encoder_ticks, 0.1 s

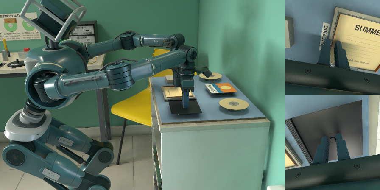R joints 105 27 -100 65 -76 94 -141, 573 -187 46, -1 0 -100, -3 -100 0, 17. L joints 101 11 -93 57 -80 96 -134, 571 71 43, -1 1 -100, 0 -100 -1, 10. Torso joints 165. Base. Camera 371 -1278 537, 2 93 -38, 100 -4 -4
3247,2358,912,2792,1182,3115,446,17,3200,2179,992,2700,1136,3141,525,10,165,0,0,2048

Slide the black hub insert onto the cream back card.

3247,2358,912,2792,1182,3115,446,15,3201,2179,992,2700,1136,3142,525,10,165,0,0,2048
